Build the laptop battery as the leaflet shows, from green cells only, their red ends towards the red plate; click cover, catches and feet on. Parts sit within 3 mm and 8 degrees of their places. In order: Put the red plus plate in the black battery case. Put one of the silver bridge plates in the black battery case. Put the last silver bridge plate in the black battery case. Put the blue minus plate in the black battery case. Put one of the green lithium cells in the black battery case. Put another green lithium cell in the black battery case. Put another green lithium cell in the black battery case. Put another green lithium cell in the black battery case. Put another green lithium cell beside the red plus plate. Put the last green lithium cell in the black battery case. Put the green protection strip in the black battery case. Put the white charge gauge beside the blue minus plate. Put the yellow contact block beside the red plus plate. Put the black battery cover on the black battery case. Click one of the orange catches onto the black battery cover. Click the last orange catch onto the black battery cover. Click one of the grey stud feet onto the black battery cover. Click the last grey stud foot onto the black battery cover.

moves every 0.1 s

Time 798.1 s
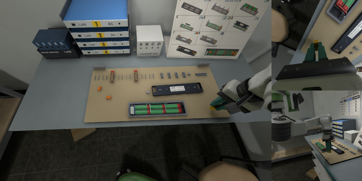C565 R581602280500600500427500568015e628543207 E518565

R465492499499470501500e497489524
R464496499500470500500
R464499499500470500500
R463501499500470500500
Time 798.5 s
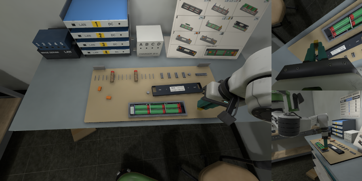C565 R565600280500600500404500529015e626540218 E518565

R464505499500472501500
R467512499500475501500
R476516499500481500500
R488518499500491500500e495507509
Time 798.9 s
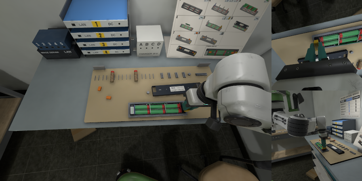C565 R553606280500600500400500497015e622543228 E518565

R497513500
R500506500
hold
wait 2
R501500500
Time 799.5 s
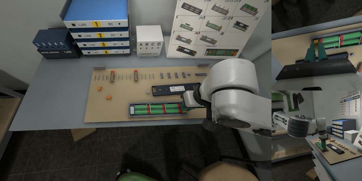C565 R553608280500600500400500497015e622544228 E518565

R501501500501499500500
R500502500
R500503500
R500504500
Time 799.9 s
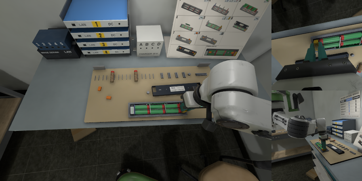C565 R553609280500600501400500496015e622545228 E518565

R500504500
R500503500
hold
hold
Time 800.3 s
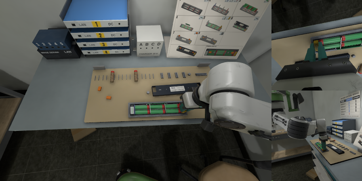C565 R553611280500600501400500496015e622546227 E518565

R500500500
hold
R500500500500500500540
R500500500500500500540
R500500500500500500540
R500499500500500500540
R500499500500500500540
R500500500500500499540
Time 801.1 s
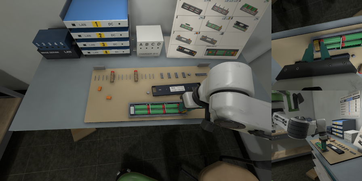C565 R553611280500600500400500496030e622546227 E518565

hold
R500500500500500500500
hold
hold
